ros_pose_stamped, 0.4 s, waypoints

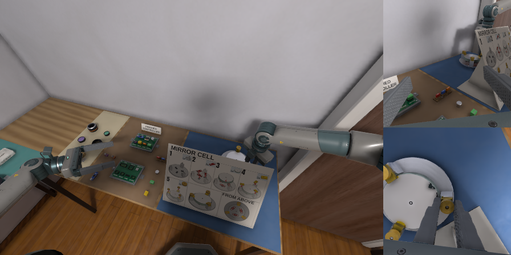R 545 -264 839, 0 0 -100, -82 -57 0, 24. L 503 378 971, 43 -89 -16, -86 -46 22, 128. Base. Camera 133 5 1569, 67 3 -74, 5 -100 0
right_pose: {position: {x: 0.5449, y: -0.2645, z: 0.8387}, orientation: {x: 0.886, y: -0.464, z: -0.001, w: 0.000}}
right_gripper: {position: 0.0238}
left_pose: {position: {x: 0.5027, y: 0.3779, z: 0.9713}, orientation: {x: 0.687, y: -0.329, z: 0.506, w: 0.404}}
left_gripper: {position: 0.1280}
base: {forward: 0.0000, left: 0.0000, turn_left: 0.000}

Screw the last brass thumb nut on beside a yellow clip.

right_pose: {position: {x: 0.5449, y: -0.2640, z: 0.8379}, orientation: {x: 0.641, y: -0.767, z: -0.001, w: 0.001}}
right_gripper: {position: 0.0003}
left_pose: {position: {x: 0.5029, y: 0.3784, z: 0.9711}, orientation: {x: 0.688, y: -0.329, z: 0.506, w: 0.404}}
